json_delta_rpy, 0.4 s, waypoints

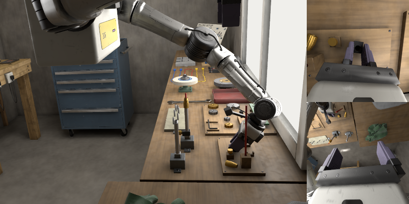R 424 -146 488, 0 0 -100, 0 -100 0, 94. L 484 67 36, -56 12 -82, 22 98 0, 23. Camera 327 -931 555, -12 94 -33, 99 10 -7

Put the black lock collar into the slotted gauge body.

{"right": {"position": {"x": 0.1, "y": 0.2, "z": 0.3}}, "left": {"position": {"x": -10.1, "y": -1.7, "z": 43.5}, "rotation": {"roll": 0.6, "pitch": 0.1, "yaw": 0.7}, "grip": 0.14}}
